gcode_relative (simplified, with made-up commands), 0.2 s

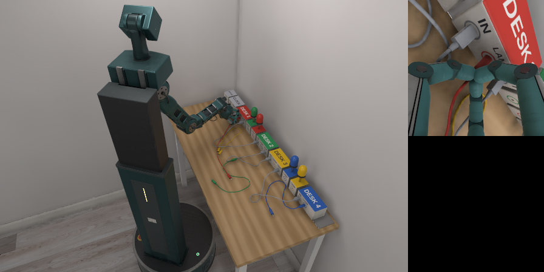R 592 -249 40, 42 -54 -73, -46 -82 34, 0, tips 0 -10 138, 5 3 136, -9 5 138. Base. Camera -926 -586 1287, 70 26 -67, 31 -95 -4

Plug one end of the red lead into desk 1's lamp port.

G91 G1 X1.0 Y-0.3 Z-0.2 A0.0 B0.0 C0.0 S22.2
